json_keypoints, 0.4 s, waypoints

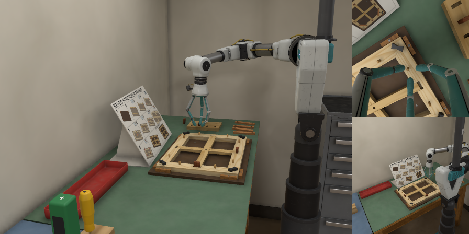R 490 -158 88, 3 2 -100, -87 -50 -4, 28, tips 0 -21 200, 17 10 200, -17 10 199. Base. Camera 163 1333 556, 28 -92 -27, -96 -28 -2
{"arm": {"points": [486.7, -161.1, 207.4, 510.8, -146.5, 88.4, 469.3, -170.3, 86.7], "thumb": [0.0, -20.7, 199.7], "index": [17.5, 10.4, 199.9], "middle": [-17.3, 9.7, 199.5]}, "base": [0.0, 0.0, 0.000]}

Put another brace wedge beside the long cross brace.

{"arm": {"points": [523.4, -331.0, 203.8, 547.8, -329.4, 83.8, 499.6, -331.5, 83.7], "thumb": [0.0, -20.3, 199.0], "index": [17.8, 10.6, 199.9], "middle": [-18.0, 9.9, 200.2]}, "base": [0.0, -0.2, 0.000]}
